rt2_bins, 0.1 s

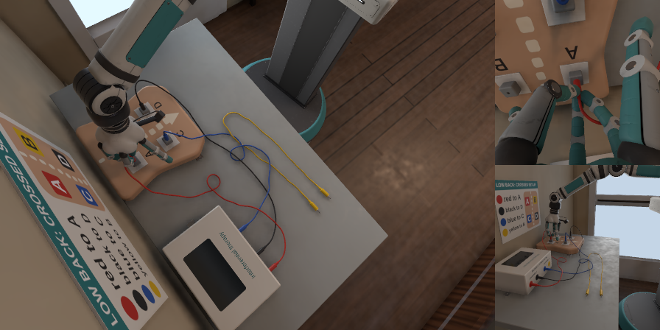R 817 -63 103, 17 6 -98, 94 30 18, 3, tips 0 -7 144, 98 -32 141, 6 9 147, -6 9 147, -97 -31 142. Base. Camera 835 265 804, -29 -10 -95, -64 76 11

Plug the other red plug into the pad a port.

0 129 128 131 128 128 128 246 128 123 129 127 128 129 131 132 129 125 133 129 128 128 128 128 128 128
